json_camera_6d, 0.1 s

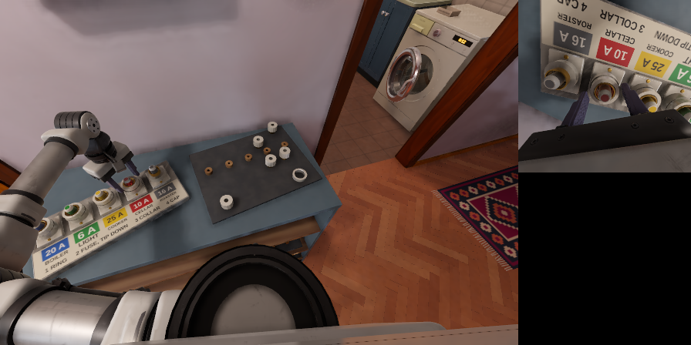R -422 26 662, 0 60 80, -40 73 -55, 59. Base. Camera 1423, 0 -60 -80
{"arm": {"position": [-0.422, 0.026, 0.662], "rotation": [0.919, 0.313, -0.241, -0.395, 0.733, -0.554], "gripper": 0.059}, "base": [0.000, 0.000, 0.000]}

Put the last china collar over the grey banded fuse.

{"arm": {"position": [-0.408, 0.005, 0.637], "rotation": [0.919, 0.312, -0.242, -0.395, 0.733, -0.554], "gripper": 0.062}, "base": [0.000, 0.000, 0.000]}
